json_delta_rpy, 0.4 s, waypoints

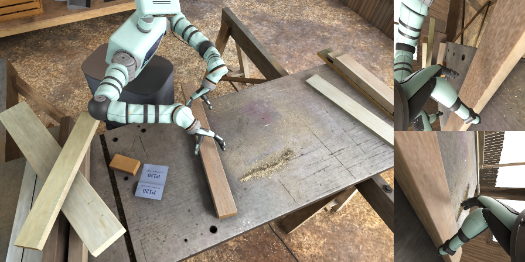R 656 -418 60, 37 -50 -79, 81 59 0, 81, tips 13 -15 101, 18 94 101, 3 95 103. L 533 -236 61, 27 -38 -88, 81 59 0, 81, tips 13 15 101, 17 -91 103, 3 -95 103. Camera 828 -969 1002, -22 54 -81, 92 39 0

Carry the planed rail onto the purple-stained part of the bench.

{"right": {"position": {"x": -1.8, "y": -3.8, "z": -33.8}, "rotation": {"roll": 0.1, "pitch": 0.2, "yaw": -0.5}, "thumb": {"thumb_x": 0.2, "thumb_y": -0.1, "thumb_z": 0.0}, "index": {"index_x": 0.1, "index_y": 0.7, "index_z": -0.5}, "middle": {"middle_x": -0.1, "middle_y": 0.6, "middle_z": -0.5}}, "left": {"position": {"x": -1.0, "y": -2.1, "z": -32.7}, "rotation": {"roll": 0.2, "pitch": -0.4, "yaw": -0.5}, "thumb": {"thumb_x": 0.1, "thumb_y": 0.3, "thumb_z": -0.8}, "index": {"index_x": 0.3, "index_y": -3.1, "index_z": -1.4}, "middle": {"middle_x": -0.1, "middle_y": 0.0, "middle_z": -0.1}}}
